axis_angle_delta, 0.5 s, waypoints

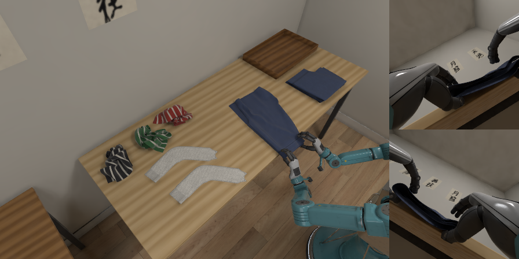R 594 -68 3, 94 31 -17, 18 0 98, 49, tips 15 14 125, 21 77 125, 4 77 125. L 594 74 5, 94 -31 -16, -17 0 -98, 32, tips 15 -25 124, 21 -70 125, 4 -73 125. Base. Camera 295 955 1223, 48 -41 -78, -66 -75 -2

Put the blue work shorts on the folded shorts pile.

right position: -0.4 0.0 0.3; gripper: 3.3; thumb: 0.0 0.8 0.0; index: 0.0 -0.9 0.0; middle: 0.0 -0.9 0.0
left gripper: 0.5; thumb: 0.2 -2.1 -0.6; index: 0.0 1.5 -0.4; middle: 0.0 0.9 -0.2
base: 0.1 0.0 0.0
